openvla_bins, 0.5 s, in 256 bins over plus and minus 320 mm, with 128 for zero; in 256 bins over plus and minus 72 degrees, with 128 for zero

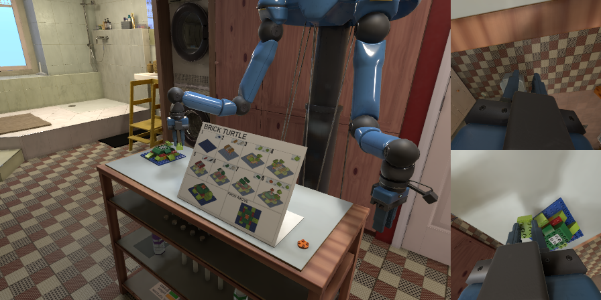R -220 -34 1314, 0 93 36, -97 9 -23, 25. L 454 216 799, -1 93 36, 86 -18 48, 29. Base. Camera 554, 0 -93 -36

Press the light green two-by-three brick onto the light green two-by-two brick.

87 115 159 128 90 113 36 128 128 128 128 128 128 80 128 128 128
